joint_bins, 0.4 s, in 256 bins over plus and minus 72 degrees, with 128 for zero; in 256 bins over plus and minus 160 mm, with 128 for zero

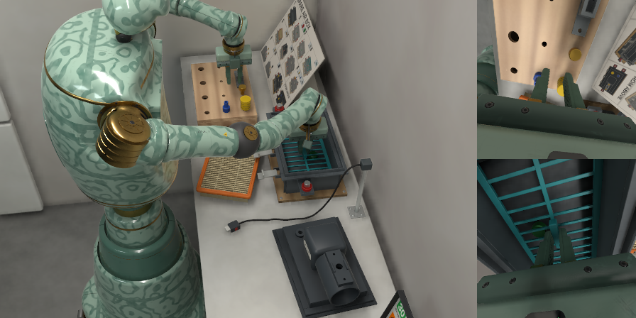R joints 69 -15 -72 34 88 -90 -21, 532 87 69, -1 15 -99, -100 -5 0, 11. L joints 14 70 -24 125 101 -110 -11, 337 364 131, 0 0 -100, 100 5 0, 24. Torso joints 362. Base. Camera 245 -1229 1397, 4 70 -72, 100 -7 -1

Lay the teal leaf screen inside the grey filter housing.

128 128 128 128 127 129 128 67 128 128 128 128 128 128 128 56 128 128 128 128
